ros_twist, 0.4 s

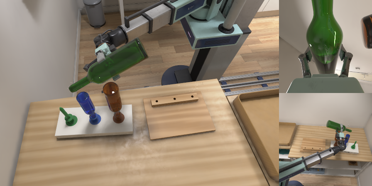R 621 549 413, -11 93 35, -45 27 -85, 72. Camera 571 931 854, -7 -52 -85, -99 15 -1

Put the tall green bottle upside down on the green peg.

twist: {linear: {x: 0.168, y: -0.001, z: -0.007}, angular: {x: -0.09, y: 0.73, z: -0.02}}
gripper: {position: 0.062}
